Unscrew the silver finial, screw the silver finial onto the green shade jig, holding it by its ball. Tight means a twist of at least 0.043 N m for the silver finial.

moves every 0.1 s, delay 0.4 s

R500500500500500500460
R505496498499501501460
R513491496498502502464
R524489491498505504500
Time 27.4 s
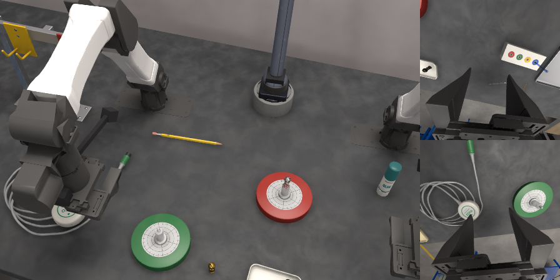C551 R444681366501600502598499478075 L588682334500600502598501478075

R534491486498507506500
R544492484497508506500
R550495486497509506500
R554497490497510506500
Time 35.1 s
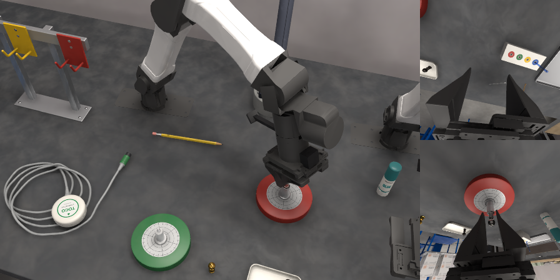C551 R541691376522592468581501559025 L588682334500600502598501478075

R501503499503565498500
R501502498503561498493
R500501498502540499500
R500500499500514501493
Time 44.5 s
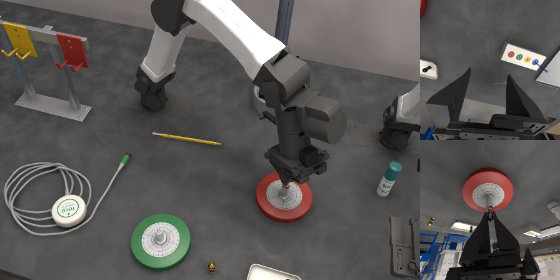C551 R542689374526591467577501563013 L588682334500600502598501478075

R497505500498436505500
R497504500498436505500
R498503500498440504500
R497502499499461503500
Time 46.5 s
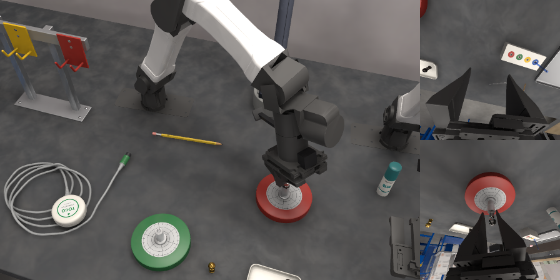C551 R541690375519592466587500549025 L588682334500600502598501478075

R499501498503561498486
R500501498502541500500
R499501499501519501500
R499501499500506501496
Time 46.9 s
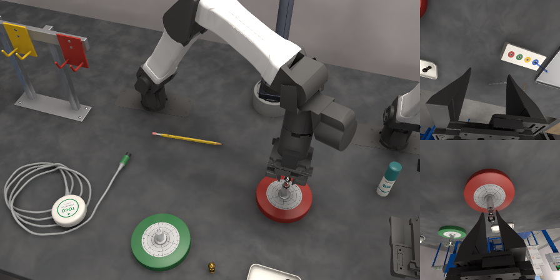C551 R541689375494593464597496475025 L588682334500600502598501478075

hold
R499502497
hold
hold
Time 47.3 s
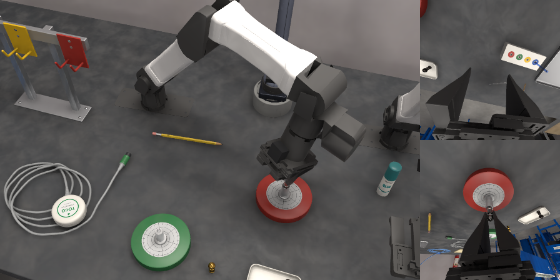C551 R541689375475594478558497419013 L588682334500600502598501478075

hold
R500500499498476501500
R500499500496451502500
R497499499496437502500
R496500499496435503500
R497501500497434503500
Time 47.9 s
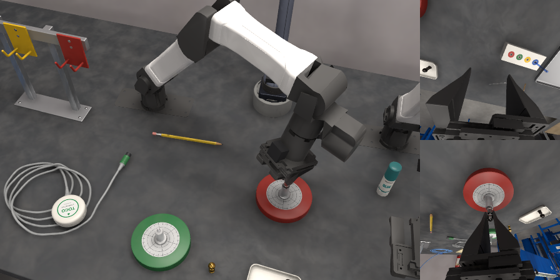C551 R541689375475594478559496419013 L588682334500600502598501478075

R497502501497435503500
R497502501497435504500
R498503501497435504500
R498504501498435505500
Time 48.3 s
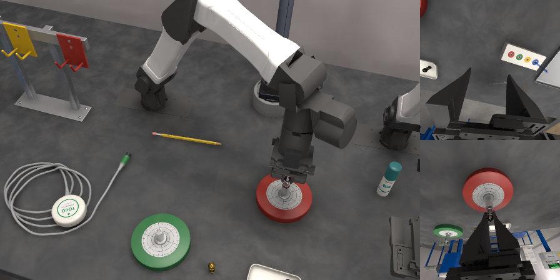C551 R541689374500592461600496491013 L588682334500600502598501478075

R499506500499435505500
R499506500499435505500
R499506500499436505500
R499505500498436504500
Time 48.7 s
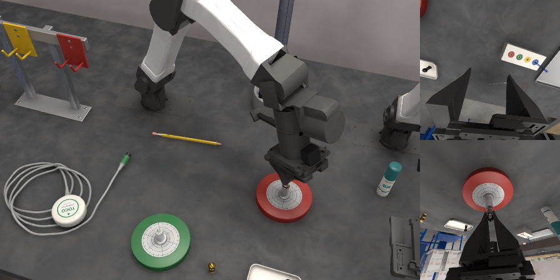C551 R542688374529591469570502572013 L588682334500600502598501478075

R499504500498436504500
R499503500498436504500
R499503500498440503500
R498502499498460503500
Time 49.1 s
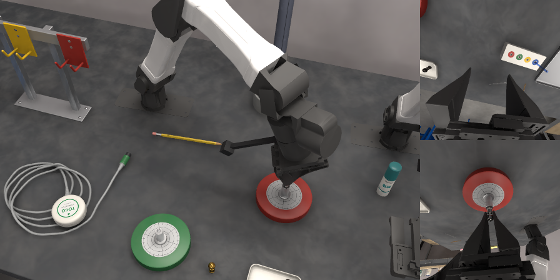C551 R542689374540592494498507600013 L588682334500600502598501478075

R498501498499486502512
R497499497500521500500
R497498497501547498500
R497497501502561497500
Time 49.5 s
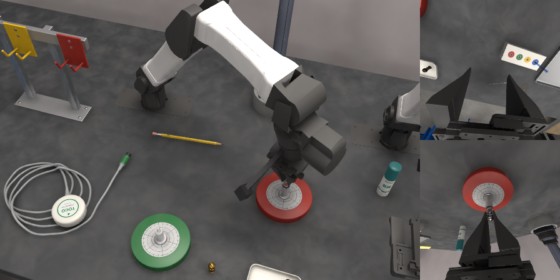C551 R542689374526593524418509557013 L588682334500600502598501478075

R499495503502565496500
R499494502502565496500
R501495502502564496500
R501496502502563496500
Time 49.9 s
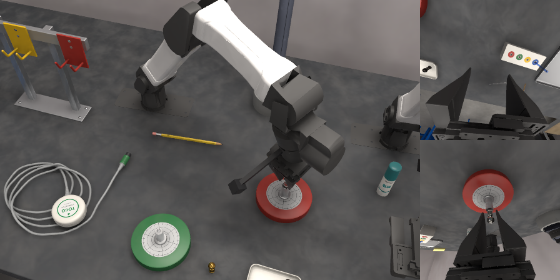C551 R542690374533593515442508581025 L588682334500600502598501478075

R501497502502564496500
R501499502502565496500
R502500502502565497500
R502499501501564497500
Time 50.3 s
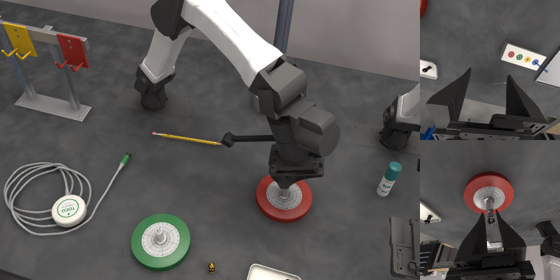C551 R541689374536592485527505596025 L588682334500600502598501478075

R503500500501564498500
R503501499502564498500
R503502499502564498500
R501502498502564498500
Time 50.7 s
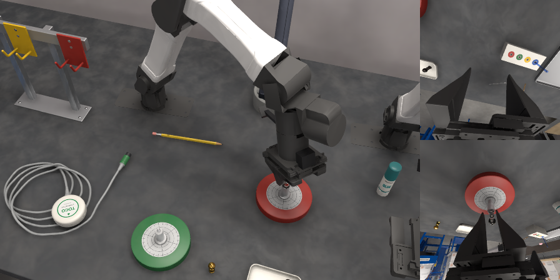C551 R541690376516592464592500540025 L588682334500600502598501478075

R500502498503561498493
R500502499502541499500
R500502500500515500488
R499500500498481501500
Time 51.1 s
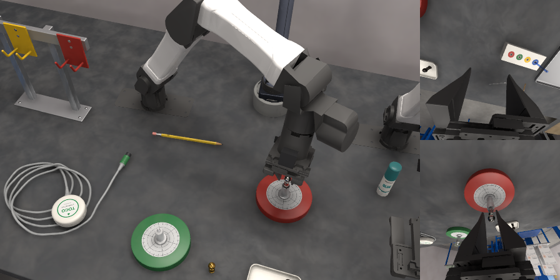C551 R542689375487593467589496454025 L588682334500600502598501478075

R498499500497454502496
R497499499496440503500
R496500497496436503500
R497501498497434503500
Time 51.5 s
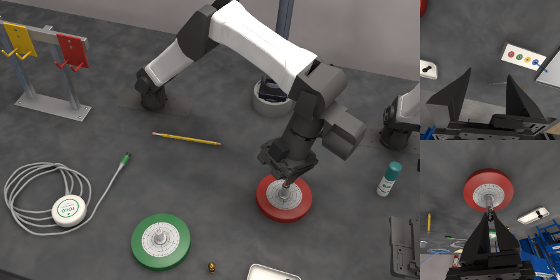C551 R542689376476594476562496421013 L588682334500600502598501478075

R498502499497434503500
R498502499497435503500
R498503499497435503500
R499505499498435504500
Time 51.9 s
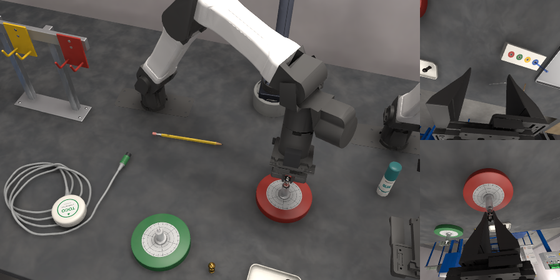C551 R541688375500592461599496491013 L588682334500600502598501478075

R499506498498436504500
R499506498498436504500
R499506499498436504500
R499505499498436504500
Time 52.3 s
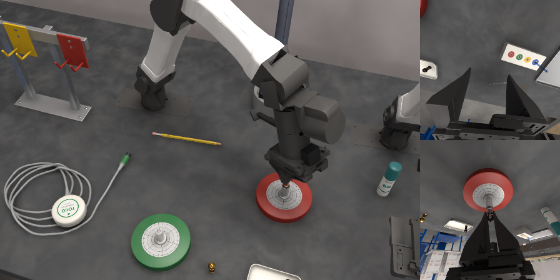C551 R541688374526591468577501564013 L588682334500600502598501478075

R499505499498436504500
R499504499498436504500
R499504500498440504500
R498503499499460503500
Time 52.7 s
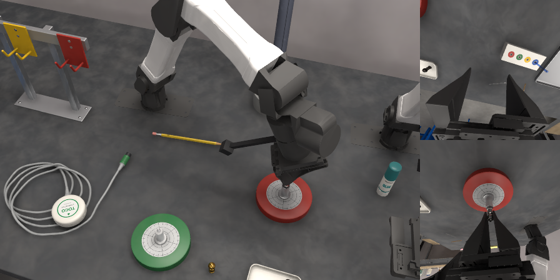C551 R542689374540592498488508599013 L588682334500600502598501478075

R497503498499486502512
R497501498500520500500
R497500499501547499500
R498497502502562497500
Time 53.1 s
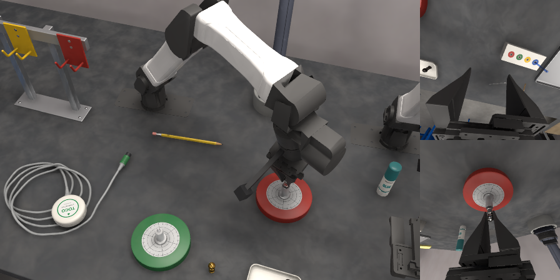C551 R542689374528593522423509563013 L588682334500600502598501478075

R500494503502565496500
R502494503502564495500
R502495503502563495500
R501496503502564496500
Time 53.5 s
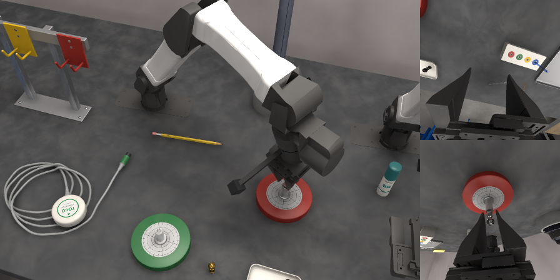C551 R542691374532594515442507581025 L588682334500600502598501478075

R501496502502564496500
R502498502502565496500
R501499501502564497500
R501499501501564497500
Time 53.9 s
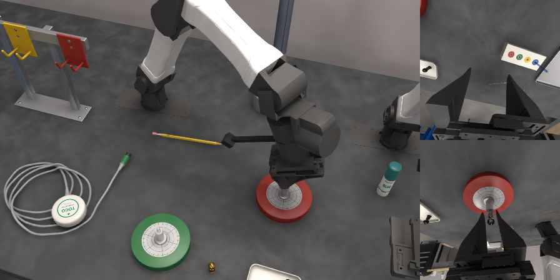C551 R541690375537592486526505596025 L588682334500600502598501478075

R503499500501564498500
R504501500502564498500
R503502500502564498500
R501503499503564498500
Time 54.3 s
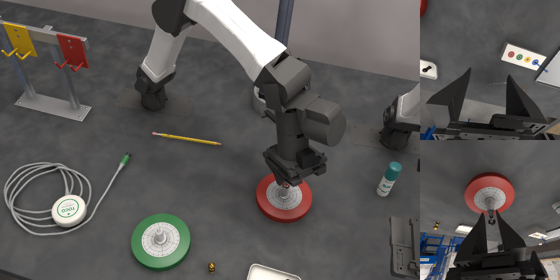C551 R541690376516592465592500540025 L588682334500600502598501478075

R500502497503561498486
R499502498501541499500
R499501498500520500500
R498501498500506501496
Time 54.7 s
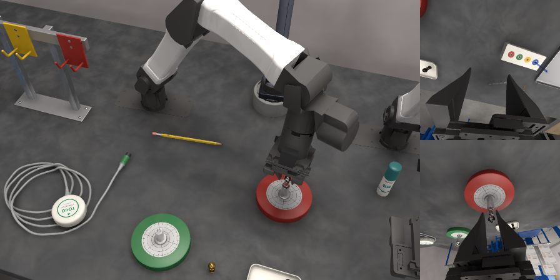C551 R542689376487593467589496454025 L588682334500600502598501478075

hold
hold
hold
hold
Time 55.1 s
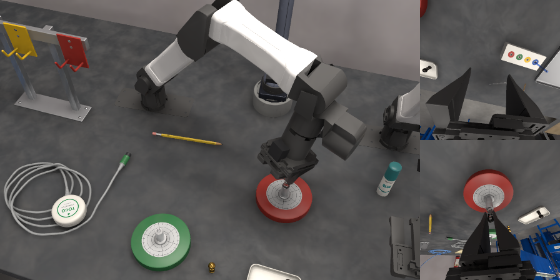C551 R542689376475594478557496418013 L588682334500600502598501478075

R499499499498476501500
R499497499497451502500
R496498498496438503500
R495498497496436503500
R497499498496435503500
R497499498497434503500
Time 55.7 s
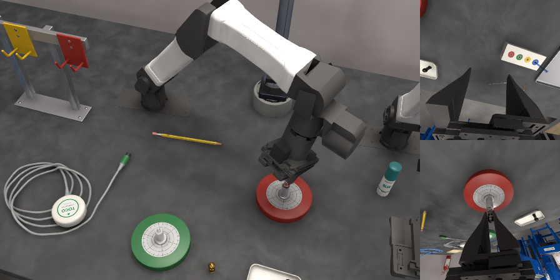C551 R542689376480594472573495432013 L588682334500600502598501478075

R498499498497435502500
R499500499497435502500
R500501498497436502500
R500503498498435503500
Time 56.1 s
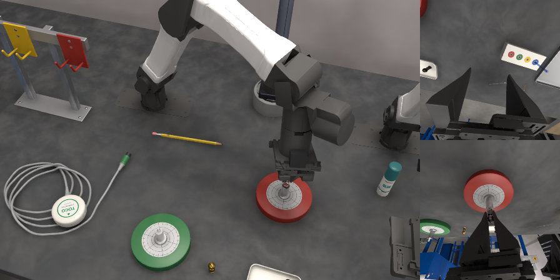C551 R541689375503592461600497502013 L588682334500600502598501478075

R501503499498435503500
R501503499498435503500
R501503500498436503500
R501503500498436503500
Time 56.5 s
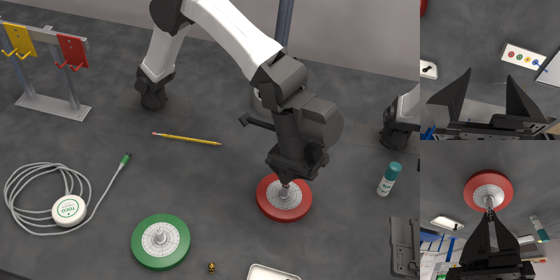C551 R541688374533591476552503585013 L588682334500600502598501478075

R501502501499436503500
R501501501499440503500
R499501501500459502500
R498500500500486501512
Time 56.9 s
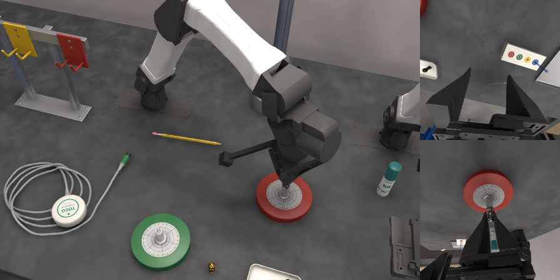C551 R542689374538593505466509594013 L588682334500600502598501478075

R498498499500521499500
R497496499501547498500
R497495502503561497500
R500494503502564496500
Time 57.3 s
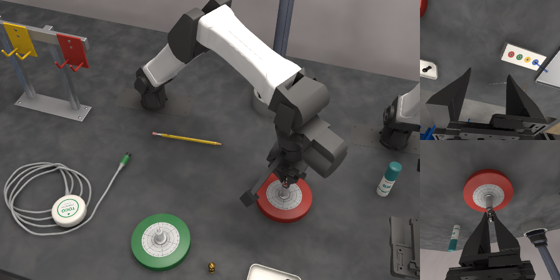C551 R542689374524594524416508553013 L588682334500600502598501478075

R501495503502565495500
R501495503502564495500
R501496503502564496500
R501497502502565496500
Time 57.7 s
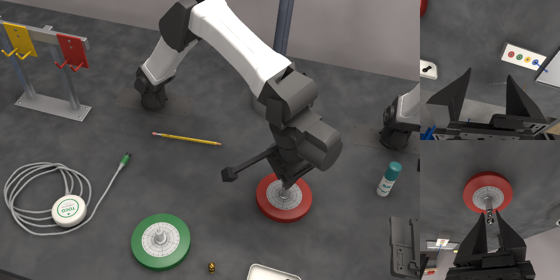C551 R541689374536593508461507592025 L588682334500600502598501478075

R501499502502564496500
R502500501502564497500
R502499501502565497500
R503499499501564498500
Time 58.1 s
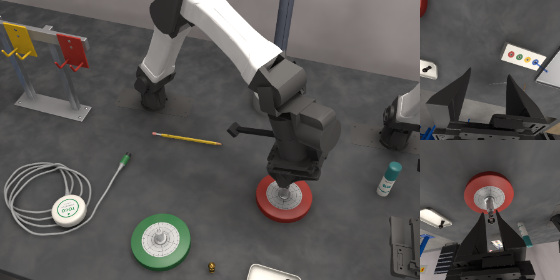C551 R541689375535592482537504593025 L588682334500600502598501478075

R503501499501564498500
R503503500502564498500
R501503500503564498500
R500502498503561498493
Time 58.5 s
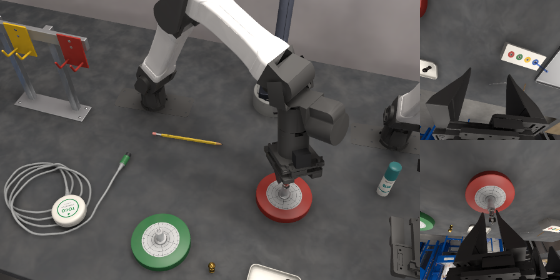C551 R541689376509592462598498518025 L588682334500600502598501478075

R500501498502542499500
R500501499500515500493
R500500500498481501500
R499500499497454502496
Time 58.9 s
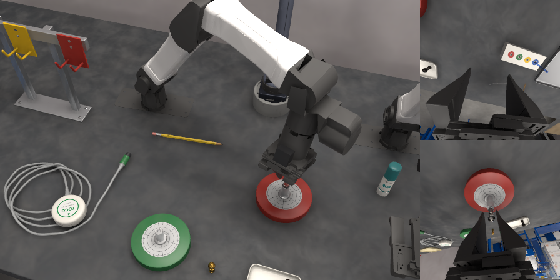C551 R541689375481594471577496436021 L588682334500600502598501478075

R497500498496440503500
R496501497496435503500
R497501499496434503500
R497501499497435503500
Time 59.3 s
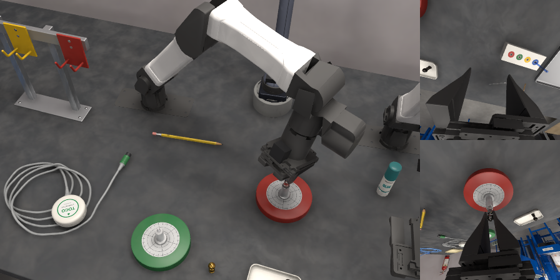C551 R542688376480594472573495432013 L588682334500600502598501478075

R498501499497435503500
R499502499498436503500
R499503499498435504500
R500505500498435504500
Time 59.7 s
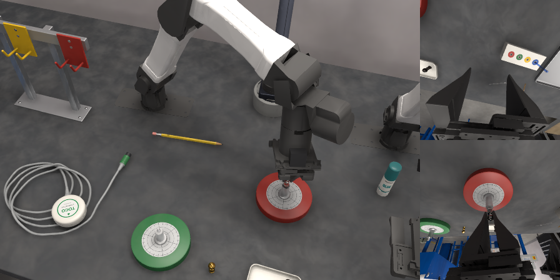C551 R541688375508592461599497514013 L588682334500600502598501478075

R500505500498435503500
R500505500499435504500
R500505501498435504500
R499504501498435504500
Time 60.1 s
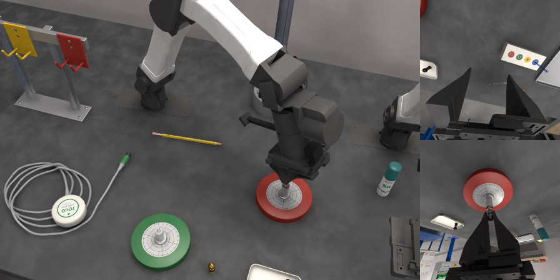C551 R541688374533591476552504585013 L588682334500600502598501478075

R499504501499436504500
R499503501499440504500
R498503501499460503500
R498502500500487502512
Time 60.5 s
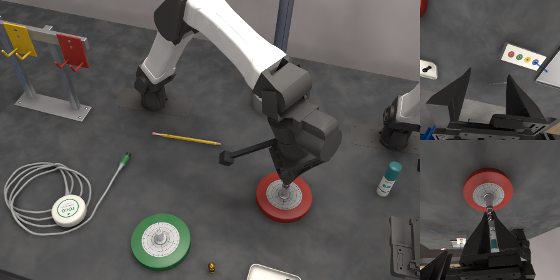C551 R542688374538592505466509594013 L588682334500600502598501478075

R497501499501521500500
R498500499502547498500
R499498502503561497500
R500495502502565496500
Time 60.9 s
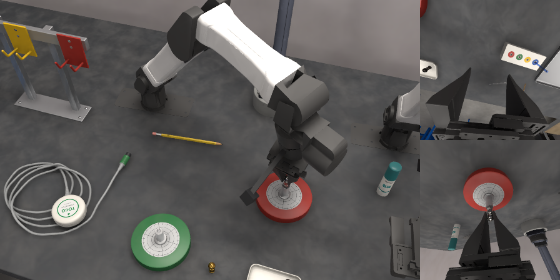C551 R542689374524594524415509551017 L588682334500600502598501478075

R500493502501565496500
R501494503501564495500
R501495502502564495500
R501497502502564495500
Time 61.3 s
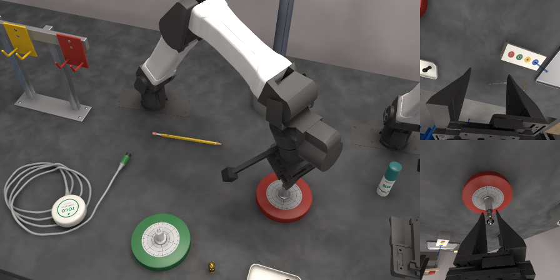C551 R542690374536593508461507592025 L588682334500600502598501478075

R501499501502564496500
R502500501502564497500
R502499501502564497500
R504500500502564497500
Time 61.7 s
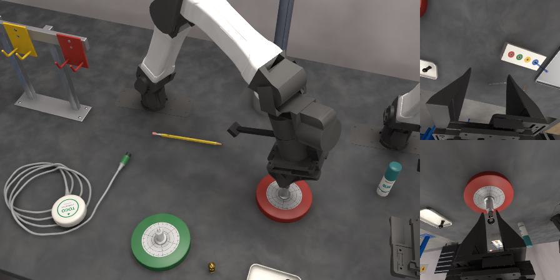C551 R541689375533592478548504588025 L588682334500600502598501478075

R503501500502564498500
R502502500502565498500
R501502500503565498500
R499501498503561498486
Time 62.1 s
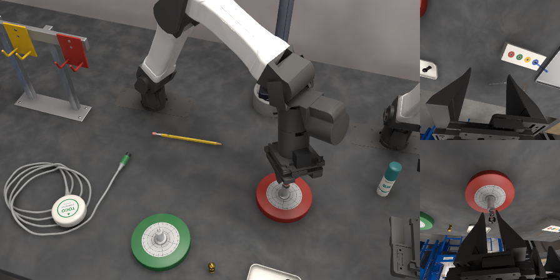C551 R541689375509592462598498519025 L588682334500600502598501478075

R499501498502540499500
R500502499501519500500
R499502499500506501496
hold
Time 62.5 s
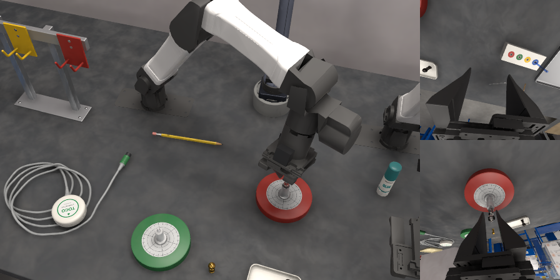C551 R542689376481594472577496436025 L588682334500600502598501478075

hold
hold
hold
R500500499499476501500
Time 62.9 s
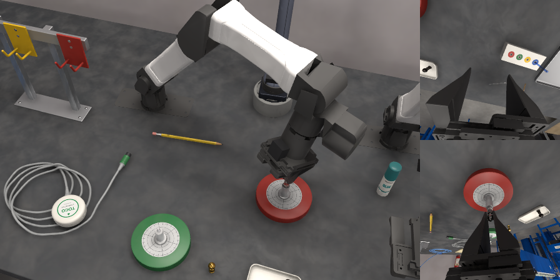C551 R542689376475594478558496418013 L588682334500600502598501478075

R500498500497451502500
R498499499496438503500
R497499498496436503500
R497500498496435503500
R498501500497434502500
R498501500497434503500
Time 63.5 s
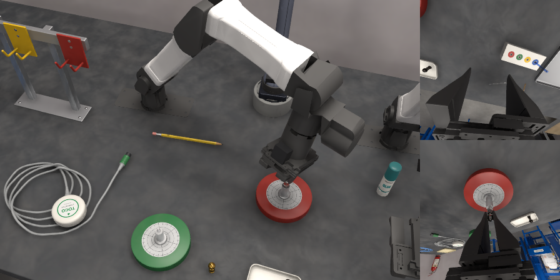C551 R542688376483594470580496440013 L588682334500600502598501478075

R498502500497435503500
R499504500498435503500
R499505499499435504500
R499505500499435504500
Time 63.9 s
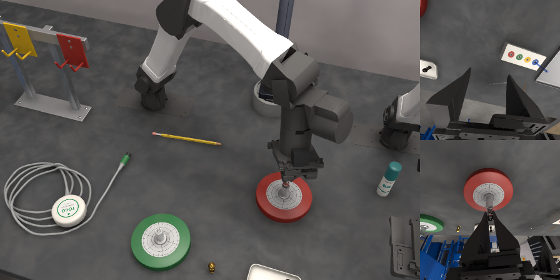C551 R541688375511592461597498524013 L588682334500600502598501478075

R499505500499436504500
R499504500499437504500
R499504501498437504500
R499504501498436504500
